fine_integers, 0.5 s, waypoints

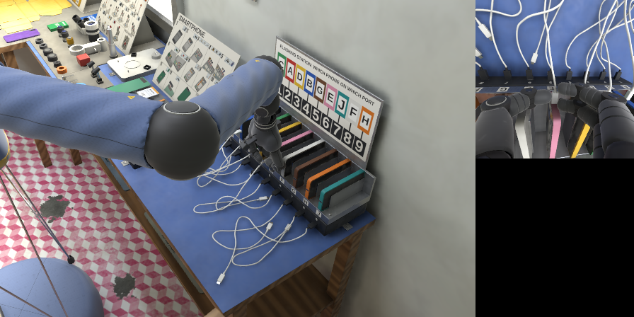R 782 -452 110, 21 15 -97, 1 99 15, 8, tips 0 -16 158, 15 13 159, -15 15 160. Base. Camera 106 -1206 1001, 45 60 -66, 81 -59 1
78175,-45242,11012,418,29263,2250,797,0,-1619,15817,1517,1344,15935,-1517,1510,15979,0,0,0

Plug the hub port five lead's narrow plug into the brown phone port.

77455,-45209,12012,502,29328,2294,1575,0,-1902,15876,1517,1755,15998,-1517,1750,15992,-16,-1,-10
